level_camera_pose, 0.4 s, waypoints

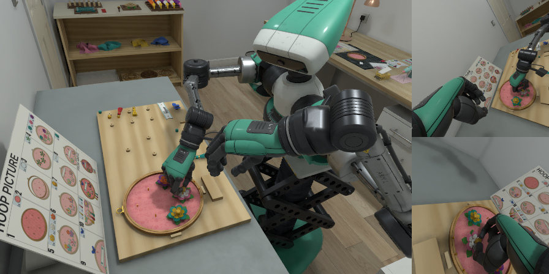R -35 636 556, 0 100 0, -53 0 -85, 3, tips 18 33 107, 18 57 108, 7 45 62, -10 42 56, -22 41 51. L 63 347 365, -23 97 12, 88 26 -40, 12, tips 15 -33 125, 21 -60 125, 4 -60 126, -12 -61 122, -28 -63 109. Base. Camera 1504, 4 61 79, 100 -6 0
R491659389500600500447500415003t500500500i500500500m500500500r500500500l500500500 L516587341477597512588526460012t500500500i500500500m500500500r500500500l500500500 B500500500

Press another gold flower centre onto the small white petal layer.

R491661389500600500447500415000t501505497i501495497r500499501 B500501500
